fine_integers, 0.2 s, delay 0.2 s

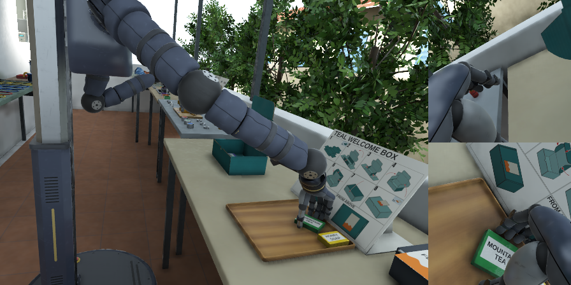R 583 -480 825, 0 1 -100, 89 46 0, 69, tips 15 4 125, 21 88 126, 4 89 126, -13 89 122, -27 87 110. L 457 291 1003, 43 -13 -89, -90 -8 -42, 96, tips 15 12 123, 21 -101 126, 4 -106 125, -13 -107 121, -28 -104 102. Base. Camera 36 -1048 1234, 37 89 -28, 93 -35 11
58306,-47996,82483,-16249,-26845,-70,6930,1487,415,12486,2121,8820,12584,360,8869,12561,-1268,8930,12161,-2695,8740,10967,45684,29121,100268,-20850,19743,-6104,9600,1529,1248,12285,2089,-10126,12561,376,-10626,12520,-1257,-10675,12141,-2816,-10445,10218,0,0,0

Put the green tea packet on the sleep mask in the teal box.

58319,-48035,82313,-16270,-26874,-36,6959,1493,366,12486,2119,8836,12583,362,8886,12562,-1266,8947,12161,-2782,9080,10863,45689,29131,100265,-20851,19745,-6107,9600,1524,1255,12282,2118,-10561,12357,410,-10665,12486,-1252,-10629,12109,-2823,-10458,10232,2,8,1
